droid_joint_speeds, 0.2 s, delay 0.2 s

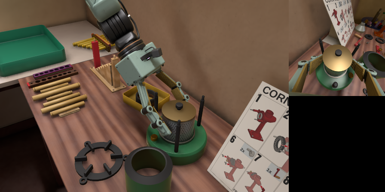R joints 10 53 102 -90 36 -38, 885 -347 885, 24 -64 -73, -94 -35 0, 122. Torso joints 155. Camera 480 -800 1397, 44 69 -58, 84 -54 0

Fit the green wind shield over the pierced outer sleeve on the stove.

[0.00, -0.19, 0.02, 0.24, 0.01, -0.30, 0.31, 0.000]
